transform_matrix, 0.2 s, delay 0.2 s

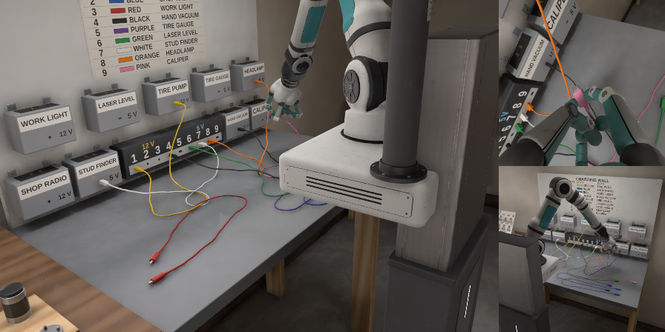R 567 -348 161, 53 -29 -80, -70 39 -60, 39, tips 0 28 99, 14 -2 146, 16 22 109, -16 22 108, -15 -2 147. Base. Camera -287 829 526, 60 -71 -36, -77 -63 -5
matrix: -0.484 -0.696 0.531 0.567 -0.875 0.388 -0.289 -0.348 -0.005 -0.604 -0.797 0.161; gripper: 0.039; thumb: 0.000 0.028 0.099; index: 0.014 -0.002 0.146; middle: 0.016 0.022 0.109; ring: -0.016 0.022 0.108; little: -0.015 -0.002 0.147
base: 0.000 0.000 0.000

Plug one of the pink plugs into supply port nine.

matrix: -0.215 -0.795 0.567 0.590 -0.977 0.180 -0.118 -0.288 -0.009 -0.579 -0.815 0.154; thumb: 0.000 0.028 0.100; index: 0.002 -0.001 0.140; little: -0.002 -0.001 0.140
